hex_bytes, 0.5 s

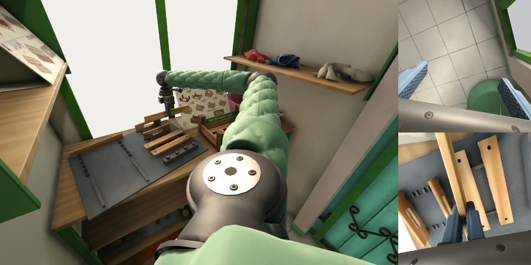R -185 471 898, 0 100 0, 57 0 -82, 8. L -527 609 -407, -11 98 -14, 7 15 99, 110. Base. Head -72 34. Camera 661, 0 56 83, 100 0 0

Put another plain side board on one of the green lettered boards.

EFC94E7FA7FF80C89DFFA800800800800800800000800800800800800
